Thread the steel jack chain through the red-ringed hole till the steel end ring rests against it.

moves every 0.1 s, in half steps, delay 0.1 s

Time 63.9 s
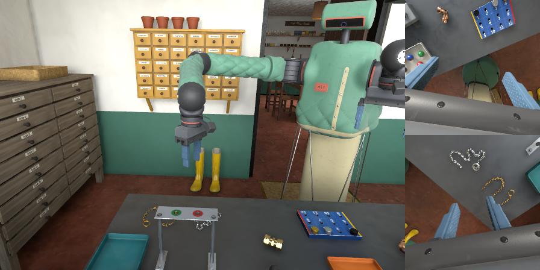C519 R490596434500600501438501421033e495521560 L632562428500600500424500565110e753524399

R510570480498538501500
R509570484498538501500e516540455
R506570487500538500500
R505570491500538500500
R504568495498536501500
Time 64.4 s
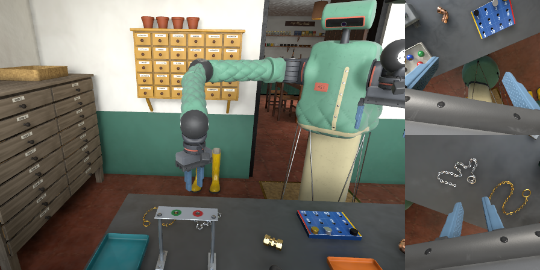C519 R492616429500600501415501448033e498529553 L632562428500600500424500565110e753524399

R503562497498536501500
R502550499500536500500
R502536501500530500500
R499522502500520500500
R499510504500510500500
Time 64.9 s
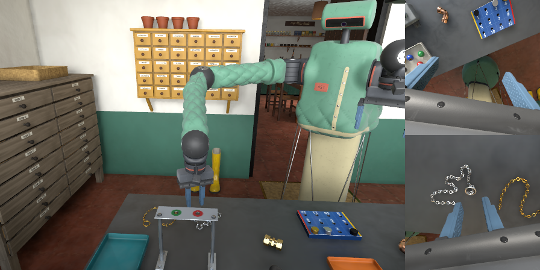C519 R493629428500600501404500474033e499536550 L632562428500600500424500565110e753524399

hold
hold
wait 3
R500496506
hold
hold
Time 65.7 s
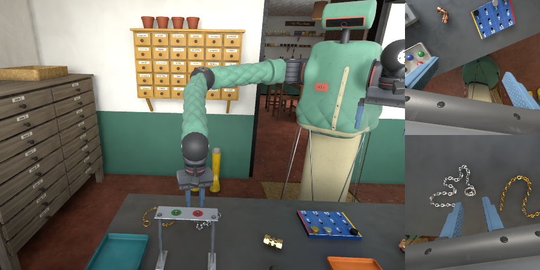C519 R492629429500600501403500475033e499536551 L632562428500600500424500565110e753524399

hold
R502500501498494499500
R502506501498486499500
R504516499500476500500
R505522497500468500500
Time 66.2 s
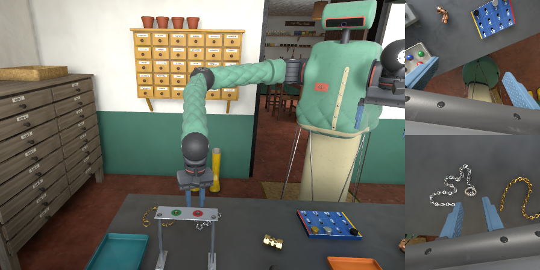C519 R493631428500600500405500468033e499538550 L632562428500600500424500565110e753524399

R505530497500472500500
R502536499498480499500
R504534501
R501526504
R499516502499500502500e513516477
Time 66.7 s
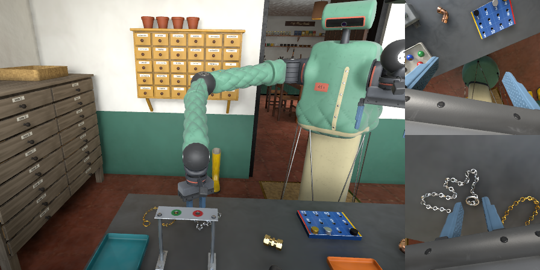C519 R494640427501600500413501452033e500543548 L632562428500600500424500565110e753524399

R499510502
R501502502
hold
hold
R499496502500500500495
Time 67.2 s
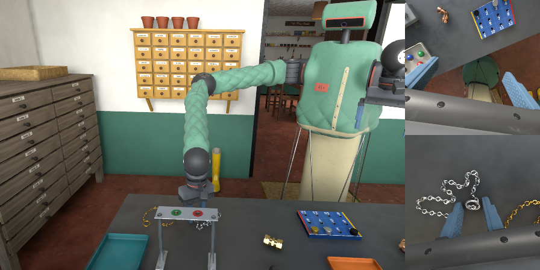C519 R494642428500600500413500452033e501543548 L632562428500600500424500565110e753524399

hold
hold
R501498502500500500495
hold
R501496504500500500495
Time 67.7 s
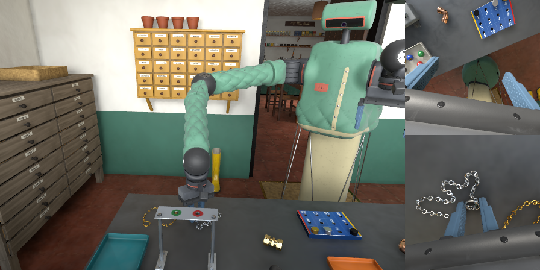C519 R494642427500600500413500452024e501543547 L632562428500600500424500565110e753524399

hold
hold
R499498502
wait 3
R501484502
R501470504
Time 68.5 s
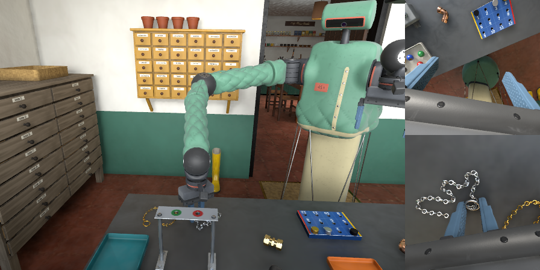C519 R494641427500600500413500452023e501542548 L632562428500600500424500565110e753524399

R502446507
R505428510
R509406511498500499500
R510394516
R512388516498500499500e495450511 Le490502497
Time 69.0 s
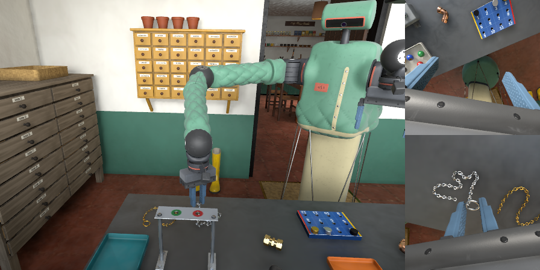C519 R495622429500600499413499452023e497532554 L632562428500600500424500565110e753524399

R512390516
R512390516
R512392516500500500500
R510390516498500501500
R510388516
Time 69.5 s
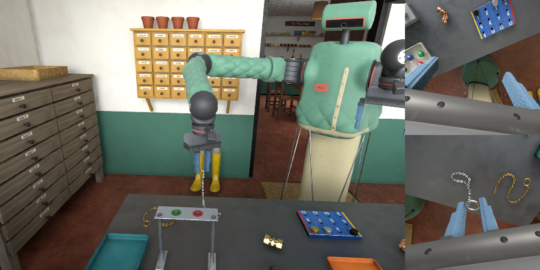C519 R498593433499600497413498452023e495517561 L632562428500600500424500565110e753524399

R510388516e505452504
R507388511500500500500
R504392507499500502500
R501394502498500501500
R499388498
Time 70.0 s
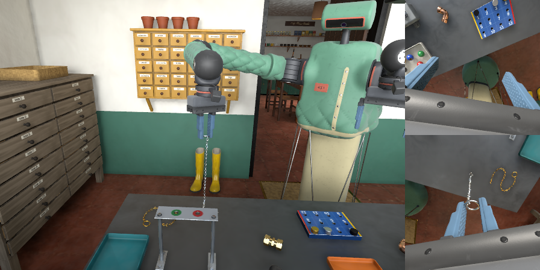C519 R500564435498600496413496452023e496504565 L632562428500600500424500565110e753524399

R498388491e519460472
R499390483e525456464
R497388474498500501500
R498398466
R493408460498500501500
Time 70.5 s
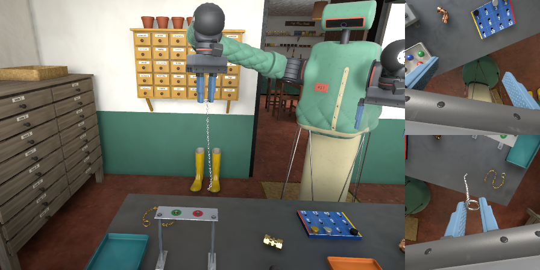C519 R499536429498600495413496452023e501492559 L632562428500600500424500565110e753524399

R493426448
R492450441498500501500
R492474435
R492488429497500503500
R491496426
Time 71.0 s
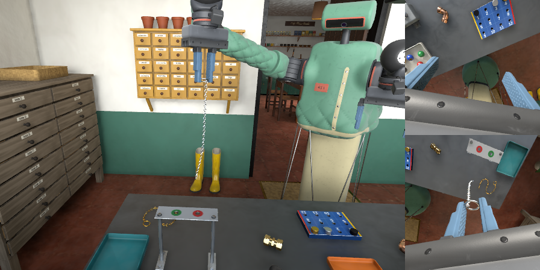C519 R497524412497600494413495451023e511488541 L632562428500600500424500565110e753524399

R491498426497500503500
R493498433
R493498439497500503500
R494498450
R494498457498500501500
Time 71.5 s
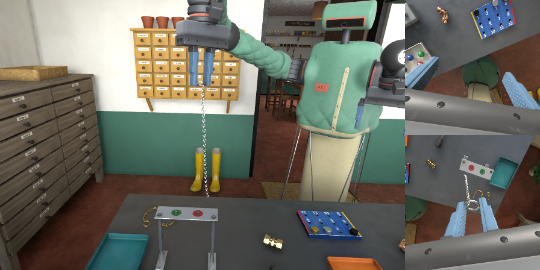C519 R495524393496600492413493452023e525490521 L632562428500600500424500565110e753524399

R495498467498500501500
R497500476
R498498485498500501500
R500498494
R499498502
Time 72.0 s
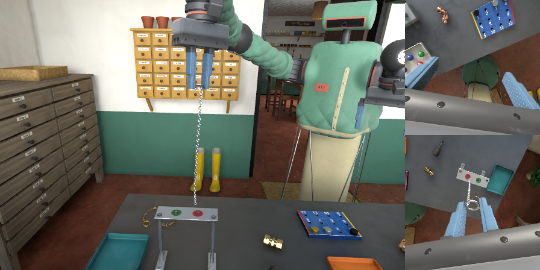C519 R495524386496599491413492452023e533492512 L632562428500600500424500565110e753524399

hold
hold
hold
R503498505
hold
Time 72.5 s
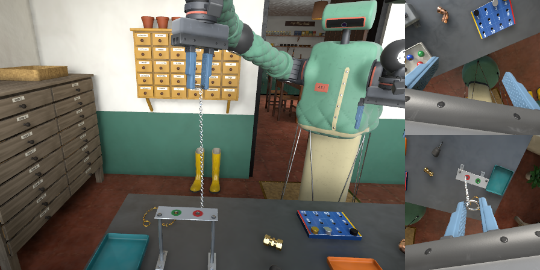C519 R494525385496599491413492452023e534492512 L632562428500600500424500565110e753524399

hold
hold
hold
hold
hold
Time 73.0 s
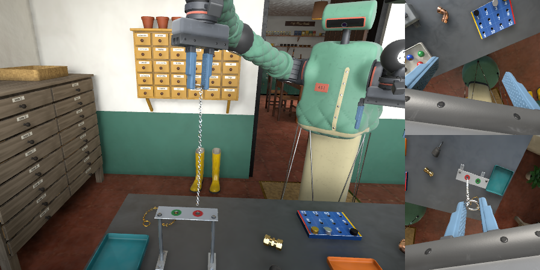C519 R494525385496599491413492452023e534492512 L632562428500600500424500565110e753524399

hold
hold
hold
hold
hold
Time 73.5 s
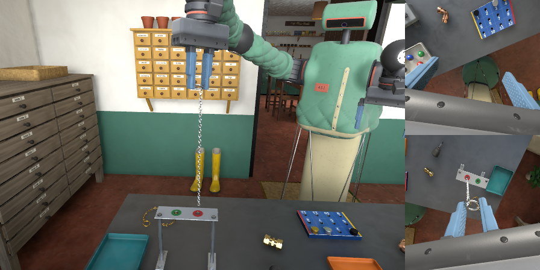C519 R495525385496599491413492452023e534492512 L632562428500600500424500565110e753524399

hold
hold
hold
hold
hold
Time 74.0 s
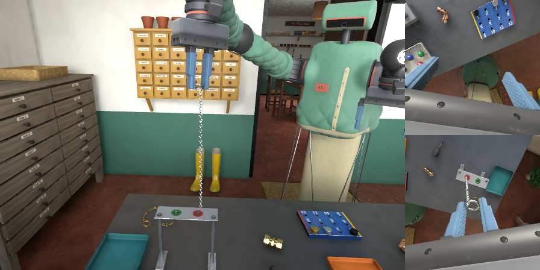C519 R494525385496599491413492452023e534492512 L632562428500600500424500565110e753524399

hold
hold
hold
hold
hold
